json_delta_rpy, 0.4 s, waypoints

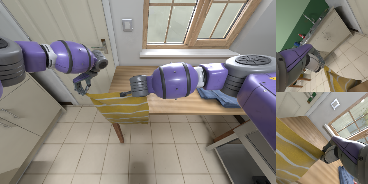R 526 -43 977, 18 -27 -95, 98 2 18, 0, tips 13 47 123, 23 50 126, 2 47 126, -13 47 122. L 527 312 976, -26 9 -96, 1 -100 -10, 0, tips 14 -48 121, 20 -58 125, 4 -50 123, -12 -51 121. Base. Head 0 46. Camera 144 0 1367, 70 0 -72, 0 -100 0

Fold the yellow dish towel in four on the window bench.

{"right": {"position": {"x": 2.0, "y": -16.0, "z": -2.0}, "grip": 0.01, "thumb": {"thumb_x": 5.8, "thumb_y": 24.3, "thumb_z": -12.5}, "index": {"index_x": -4.7, "index_y": -19.5, "index_z": -9.3}, "middle": {"middle_x": 2.6, "middle_y": -8.8, "middle_z": -4.8}, "ring": {"ring_x": 0.0, "ring_y": 0.7, "ring_z": 0.1}}, "left": {"position": {"x": 2.0, "y": -16.0, "z": -2.0}, "rotation": {"roll": 0.0, "pitch": -0.1, "yaw": -0.2}, "grip": 0.01, "thumb": {"thumb_x": 4.1, "thumb_y": -18.9, "thumb_z": -9.9}, "index": {"index_x": -0.8, "index_y": 17.7, "index_z": -7.2}, "middle": {"middle_x": 0.5, "middle_y": 2.2, "middle_z": -1.2}, "ring": {"ring_x": 0.0, "ring_y": 0.1, "ring_z": 0.0}}, "base": {"forward": 0.1, "left": 0.0, "turn_left": 0.0}, "head": {"pan": -0.3, "tilt": -0.4}}
